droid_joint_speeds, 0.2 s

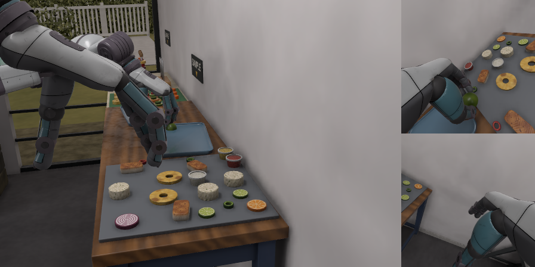R joints 115 73 -45 128 81 -98 49, 582 -329 312, 1 0 -100, 100 0 1, 119, tips 21 -14 152, 30 130 154, 6 130 155. L joints 103 79 -58 126 74 -72 35, 634 336 146, -1 -1 -100, -98 22 0, 33, tips 21 -30 153, 33 -83 154, 9 -84 154. Torso joints 367. Camera 679 -805 496, 7 94 -33, 100 -9 -3

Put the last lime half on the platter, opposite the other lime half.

[0.00, 0.00, 0.00, 0.00, 0.00, 0.00, 0.00, 0.00, 0.000, 0.000, 0.000, 0.000, 0.000, 0.000, 0.000, 0.000, 0.000, -0.04, 0.04, 0.01, -0.05, -0.37, -0.25, 0.62, 0.85, 0.000, 0.000, 0.000, 0.000, 0.000, 0.000, 0.000, 0.000, 0.000, 0.000]
